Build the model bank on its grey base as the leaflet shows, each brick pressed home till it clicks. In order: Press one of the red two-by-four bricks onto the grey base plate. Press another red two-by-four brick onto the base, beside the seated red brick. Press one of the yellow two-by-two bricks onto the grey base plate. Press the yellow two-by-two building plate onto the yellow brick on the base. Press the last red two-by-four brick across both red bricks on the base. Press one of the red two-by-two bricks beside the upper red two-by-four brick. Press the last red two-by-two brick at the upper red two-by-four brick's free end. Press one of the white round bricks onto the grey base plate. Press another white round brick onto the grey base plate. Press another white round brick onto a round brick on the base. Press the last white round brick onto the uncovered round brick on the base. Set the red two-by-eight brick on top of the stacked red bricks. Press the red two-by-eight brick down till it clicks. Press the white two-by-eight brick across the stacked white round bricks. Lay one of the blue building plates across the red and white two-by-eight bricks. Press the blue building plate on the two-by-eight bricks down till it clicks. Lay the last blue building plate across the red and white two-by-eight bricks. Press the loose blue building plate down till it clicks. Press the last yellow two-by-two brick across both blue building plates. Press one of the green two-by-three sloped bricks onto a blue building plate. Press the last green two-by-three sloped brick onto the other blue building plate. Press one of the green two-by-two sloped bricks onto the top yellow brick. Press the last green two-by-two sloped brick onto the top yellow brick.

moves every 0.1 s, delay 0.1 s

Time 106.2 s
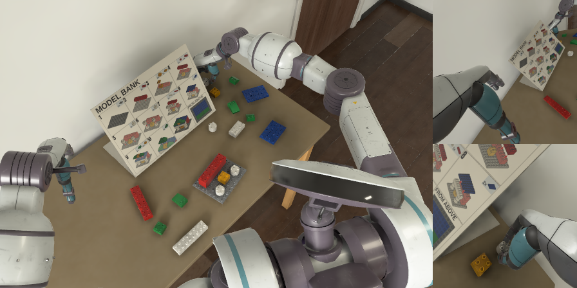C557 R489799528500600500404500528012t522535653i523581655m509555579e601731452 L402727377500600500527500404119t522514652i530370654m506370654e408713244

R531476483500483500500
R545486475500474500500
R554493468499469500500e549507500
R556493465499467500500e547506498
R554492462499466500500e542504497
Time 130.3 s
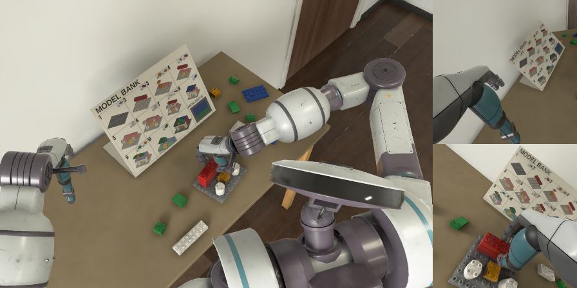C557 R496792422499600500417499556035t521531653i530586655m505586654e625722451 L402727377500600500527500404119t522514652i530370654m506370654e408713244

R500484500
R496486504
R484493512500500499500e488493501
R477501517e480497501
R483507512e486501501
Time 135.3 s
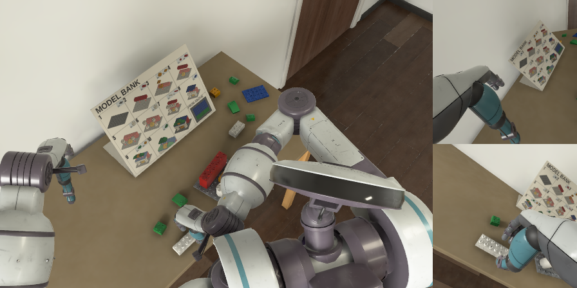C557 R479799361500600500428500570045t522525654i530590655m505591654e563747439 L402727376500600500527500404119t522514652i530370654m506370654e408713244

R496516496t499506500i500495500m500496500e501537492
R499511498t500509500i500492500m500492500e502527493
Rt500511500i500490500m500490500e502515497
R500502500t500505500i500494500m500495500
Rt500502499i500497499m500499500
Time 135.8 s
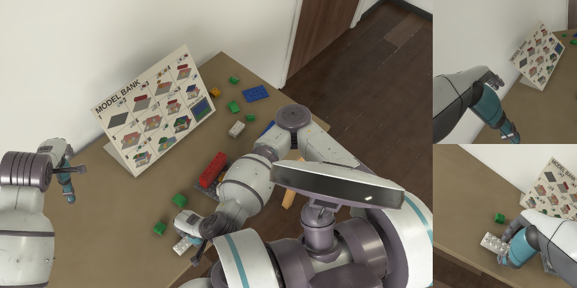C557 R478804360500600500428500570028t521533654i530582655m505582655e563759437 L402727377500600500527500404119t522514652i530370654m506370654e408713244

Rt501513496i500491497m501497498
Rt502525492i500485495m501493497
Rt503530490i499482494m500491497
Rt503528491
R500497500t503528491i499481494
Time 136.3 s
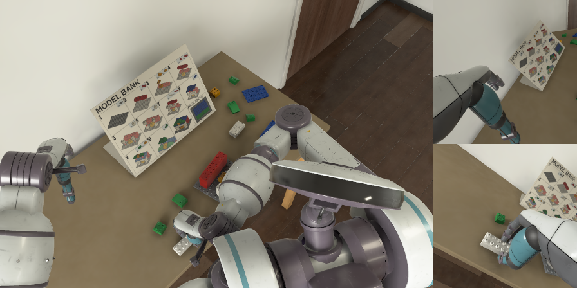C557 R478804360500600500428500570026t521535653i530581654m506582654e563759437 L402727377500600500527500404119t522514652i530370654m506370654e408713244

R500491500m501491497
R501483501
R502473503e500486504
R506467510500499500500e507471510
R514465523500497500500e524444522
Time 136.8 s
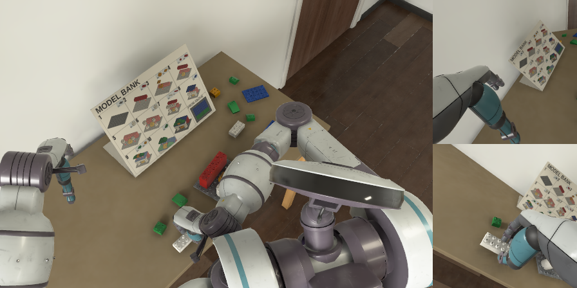C557 R479796361500600500428500570026t521535653i530581654m506582654e563756437 L402727377500600500527500404119t522514652i530370654m506370654e408713244

R521466535500496500500e543431529
R526466543499496500500e559445527
R528470546499496500500e569469523
R530479549499496499500e573486518
R531489551500495499500
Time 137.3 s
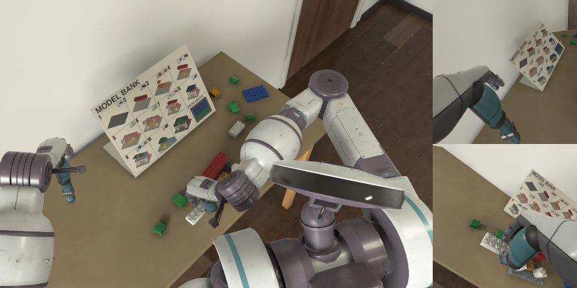C557 R492779382500600500423500564026t521535653i530581654m506582654e592730450 L402727377500600500527500404119t522514652i530370654m506370654e408713244

R531498553500495500500e581512508
R531505552500495500500
R531510550500496500500
R526514542500497500500
R518520530500498500500
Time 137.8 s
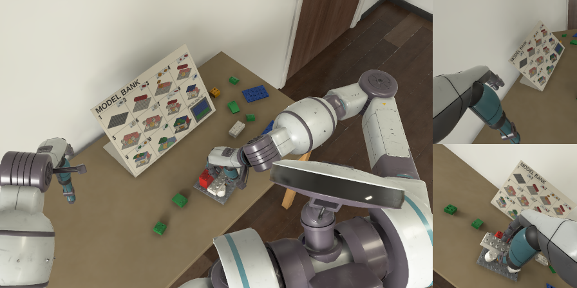C557 R506781405500600500419500558026t521535653i530581654m506582654e623735452 L402727377500600500527500404119t522514652i530370654m506370654e408713244

R510524517
R504521507
R501515501e503506499
Re500501500
R500502500
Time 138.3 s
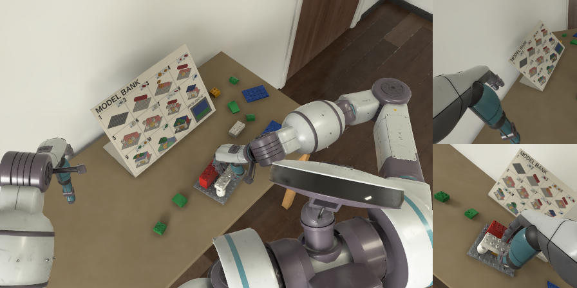C557 R510790412500600500418500557026t521535653i530581654m506582654e636741449 L402727377500600500527500404119t522514652i530370654m506370654e408713244

hold
hold
R500501500500499500500
R500502500
R500504500
R500504500
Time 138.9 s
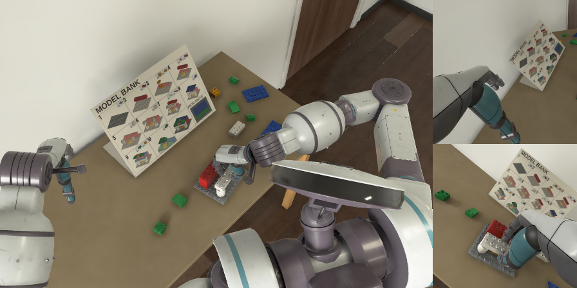C557 R510791412500600500417500556026t521535653i530581654m506582654e636742449 L402727377500600500527500404119t522514652i530370654m506370654e408713244

R500504500t504528491
R500504500
hold
hold
R500504500
R500506500
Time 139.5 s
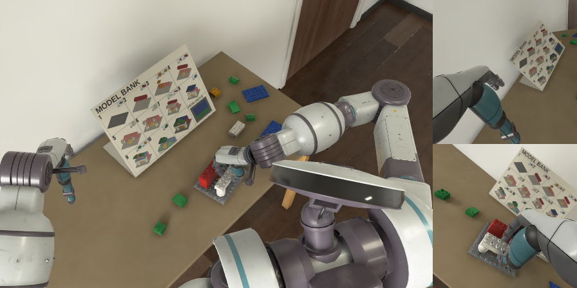C557 R510792412500600500417500556026t521535653i530581654m506582654e636743449 L402727377500600500527500404119t522514652i530370654m506370654e408713244

R500508500
R500509500
R500511500
R500513500
hold
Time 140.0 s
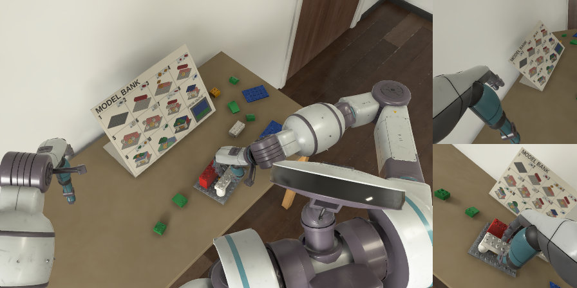C557 R510793412500600500417500556025t521535653i530580654m506581654e636744449 L402727376500600500527500404119t522514652i530370654m506370654e408713244

hold
hold
R500505500t502522494i500486496m500494498
R500501500t501507498i500495499m500498499
R499501500t500499500i499500500m500500499
R500501500i500501500m500501500
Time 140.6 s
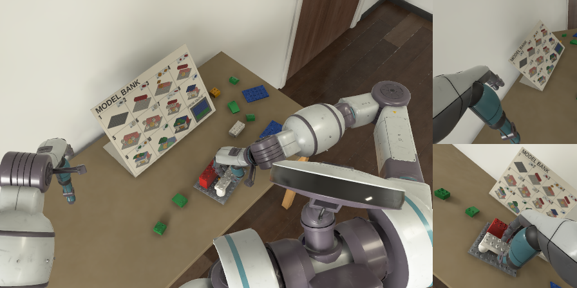C557 R510793412500600500417500556027t521534653i530581655m506582654e636744449 L402727377500600500527500404119t522514652i530370654m506370654e408713244

Rt500500499
R500500500t500500499i500501500m500502500
R500495500t500498500i500502500m500504500e499493501
R500490500t500497501i500503500m500504500e497489501
R500482500m500503500e499486502
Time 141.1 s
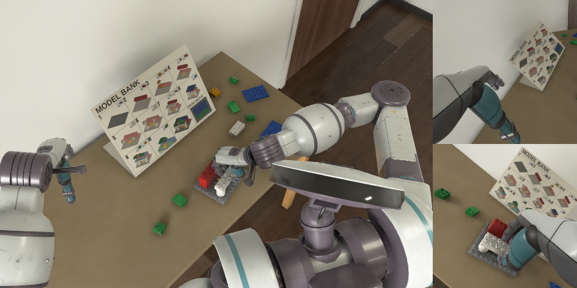C557 R510792412500600500417500556032t521532653i530584655m506585654e636742449 L402727377500600500527500404119t522514652i530370654m506370654e408713244

R500479500m500501500e497487501
R500484500m500499501e499490501
Re498496500
hold
hold
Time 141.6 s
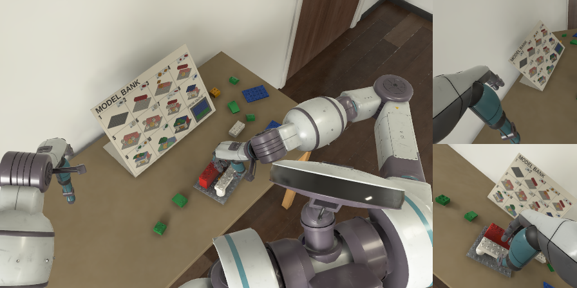C557 R510786412500600500417500556036t521530653i530586655m506586655e636738449 L402727377500600500527500404119t522514652i530370654m506370654e408713244

Rm500501500
hold
Rt500496501i499507502m500496497
Rt500483502i497521502m501479483
Rt501472501i495532500m502471463
Rt501464497i494530497m502475452
Rt501473496i495520496m502491463
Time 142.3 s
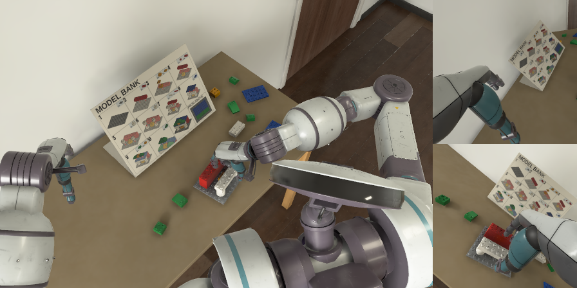C557 R510786412500600500417500556058t521508655i526613657m507559626e636738449 L402727377500600500527500404119t522514652i530370654m506370654e408713244

Rt500484497i497512497m501498477
hold
hold
hold
R503495504t500509501i500497501m500500499
R507491509t500512502i500493502
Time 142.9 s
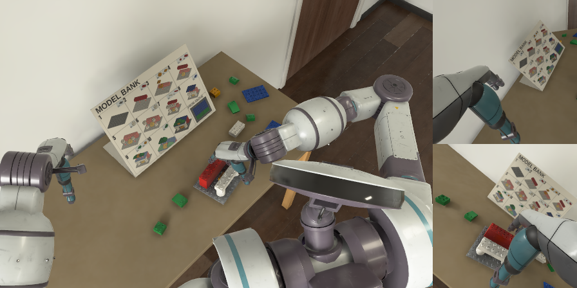C557 R510786412500600500417500556085t521486652i522630653m509554594e636738449 L402727377500600500527500404119t522514652i530370654m506370654e408713244

R514489517t500513501i500491502
R520490525t500511500i500490501
R527491535t500511500i500490500e544491488
R532492541t500511500i500490500e551490484
R536495545t500510497i500490500e555493480
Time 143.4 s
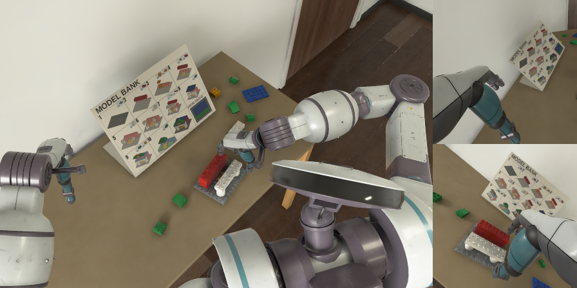C557 R519780423500600500417500556058t522506653i522614655m509554593e654734445 L402727377500600500527500404119t522514652i530370654m506370654e408713244

R538500547500501500500t501510490i500490498e553498478
R538507548t502511483i500490492e549502477
R537513547i501490487e543505477
R537516547t501503492i501496492e538504477
R536519545i501497492
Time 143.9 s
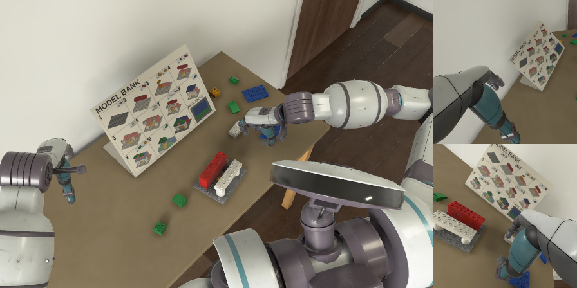C557 R536782445500600500418500557033t524522638i522598647m509554593e674734435 L402727377500600500527500404119t522514652i530370654m506370654e408713244

R534520543t499500499i501498494
R531520540t500500499i501498495
R526518534
R521517526e512502490
R514515517501501500500
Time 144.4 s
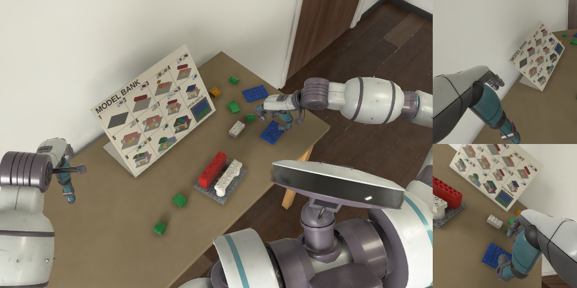C557 R554793466500600499418500557031t524523635i524594637m509554593e688738425 L402727377500600500527500404119t522514652i530370654m506370654e408713244

R508512510
R503508504
hold
hold
hold
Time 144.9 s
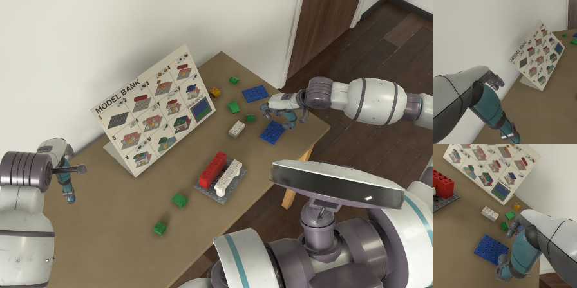C557 R557797470500600500418500557031t524523635i524594637m509554593e689738424 L402727377500600500527500404119t522514652i530370654m506370654e408713244

R497504496
R495509493
R495516492
R497520495
R498523497
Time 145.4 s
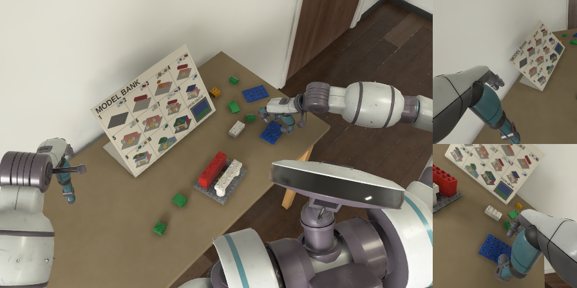C557 R555802468500600500418500557031t524523635i524594637m509554593e689741424 L402727377500600500527500404119t522514652i530370654m506370654e408713244

R498523498
R498516498
R499510499
R500505499e501499500
Re499498501
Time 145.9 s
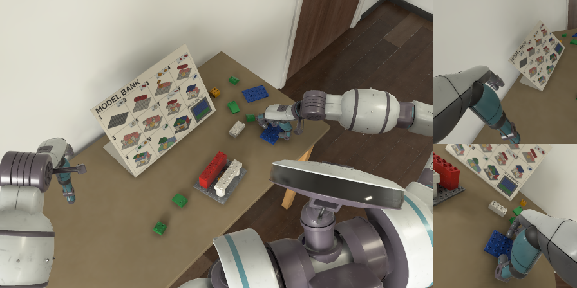C557 R555808467499600501418499558030t524523635i524593636m509554593e688744424 L402727376500600500527500404119t522514652i530370654m506370654e408713244

Rt500503498i500497499
Rt500502500
Rt500506499i501493498m500500497
Rt501510499i502490498m500499496
Rt501511498i502489497m500500496
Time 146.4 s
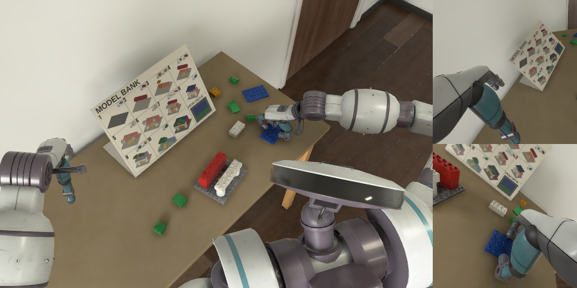C557 R555809467500600501418499558029t524524634i524592635m509554590e688744424 L402727376500600500527500404119t522514652i530370654m506370654e408713244

Rt501512497m500500496
Rm500500496
Rm500500496
Rm500500496
hold
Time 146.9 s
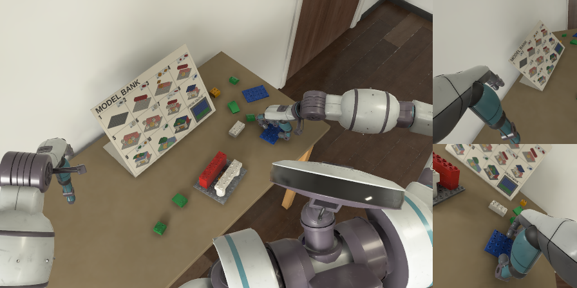C557 R555809467500600500418500558029t524524634i524592635m509554585e688744425 L402727376500600500527500404119t522514652i530370654m506370654e408713244

Rm500500496
R501502500
R500494500
R500483499m500501498
R498468498500498500500
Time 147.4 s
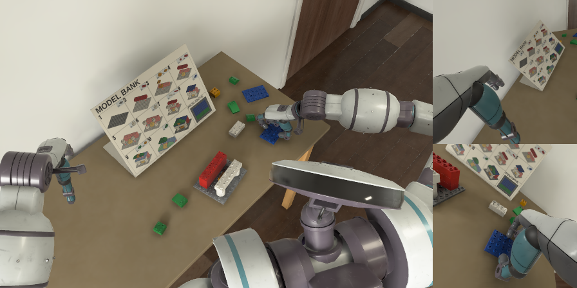C557 R554806467500600500418500557029t524524634i525592635m509554580e688743425 L402727377500600500527500404119t522514652i530370654m506370654e408713244

R496461495500495500500
R486461487500485500500e492482508
R476468477499474500500e485484513
R468473471499467500500
R466476470499465500500
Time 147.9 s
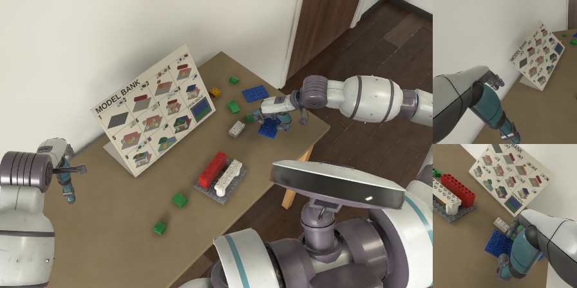C557 R546789459500600500405500530029t524524634i525592635m509555579e683736429 L402727376500600500527500404119t522514652i530370654m506370654e408713244

R466478469500465500500
R466480468499465500500
R465485466499465500500e457500524
R463490466499465500500e452501524
R462497465499465500500e448506523
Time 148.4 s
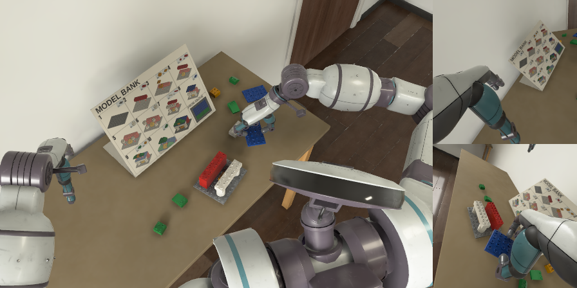C557 R529780443500600501405500470029t524524634i525592635m509555579e665735440 L402727377500600500527500404119t522514652i530370654m506370654e408713244

R462502465499465500500e444511521
R464507465499466500500e441512519
R466508468500468500500
R471511473500473499500
R477513479500478500500
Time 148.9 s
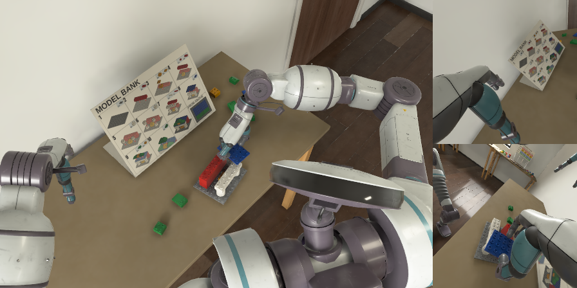C557 R512783427500600500435500424029t524524634i525592635m509555579e637741449 L402727377500600500527500404119t522514652i530370654m506370654e408713244

R486516487499487500500
R494516494499494500500
R499510499e497502500
hold
R500500500
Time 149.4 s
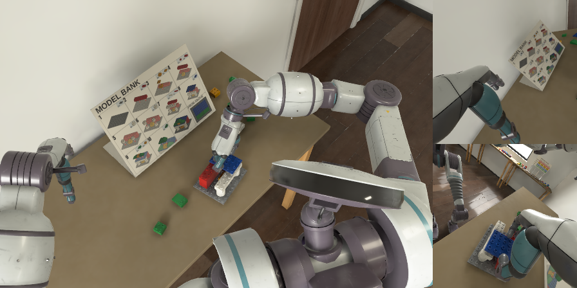C557 R508789423500600499446500416029t524524634i525592635m509555579e629745450 L402727377500600500527500404119t522514652i530370654m506370654e408713244

hold
hold
R501504501
R501508500500501501500
R500508500
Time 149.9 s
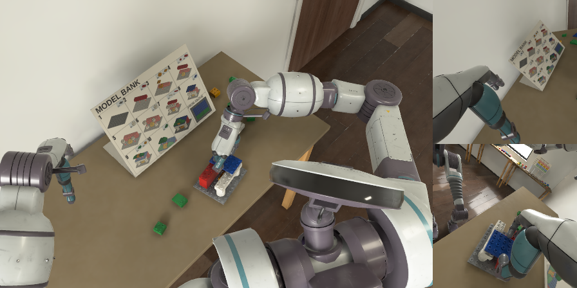C557 R508790423500600499445499416029t524524634i525592635m509555579e630745450 L402727377500600500527500404119t522514652i530370654m506370654e408713244

R500505500
R500504500
R500504500
R500503500
hold
hold
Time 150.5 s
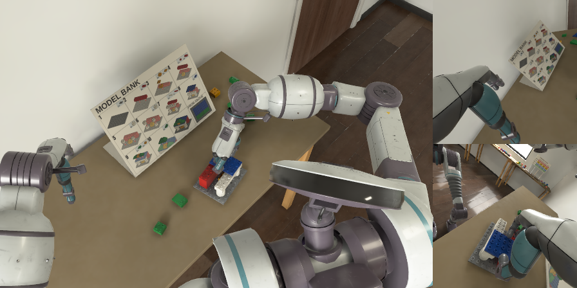C557 R508792423499600499445499417029t524524635i525592635m509555579e631746449 L402727377500600500527500404119t522514652i530370654m506370654e408713244

R500501500t501506499i501494499
R500500500t500500501i500499500
R500499500t500499501i500501501
R500497500t499499502i500501502
R500494500t498498503i499502503
R500491500t497496506i499503506m500499504
R500489500t496493511i497506511m500499508
R500488500t499493513i498509515m500499510
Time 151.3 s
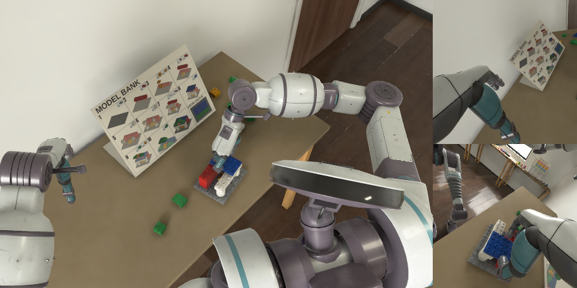C557 R508789423499600500445499417034t521521640i523596641m509554581e631745450 L402727377500600500527500404119t522514652i530370654m506370654e408713244

R500487500t503494510i499503510m500500508
R499486498t504496506i500502505m500501506e498491501
R493491490499500501500t501496502i500501501e494495501
R487497481497500502500t500499501e489501501
R484502475496500502500t499500500
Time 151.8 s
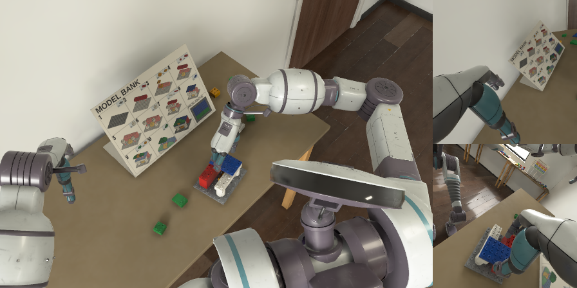C557 R506783421498600499445498417047t523512653i522604654m509555592e630742450 L402727377500600500527500404119t522514652i530370654m506370654e408713244

R484502476496500502500t499500500m500500501
R490504484
R496508494
R500509500
R500510500
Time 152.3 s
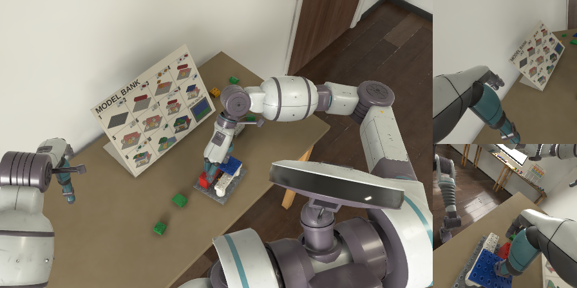C557 R501786413496600495445493417047t521512653i521604654m509555593e624746450 L402727377500600500527500404119t522514652i530370654m506370654e408713244

R500511500
R500514500
R500517501e503509498
R500520501e504511498
R500523501e505515497
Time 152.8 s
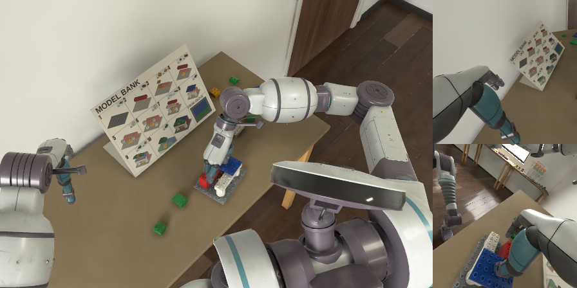C557 R501787413498600498445497417047t521512653i521604654m509555593e624745450 L402727376500600500527500404119t522514652i530370654m506370654e408713244

R501526501t500500501e506519496
hold
hold
hold
R500509502t501500502
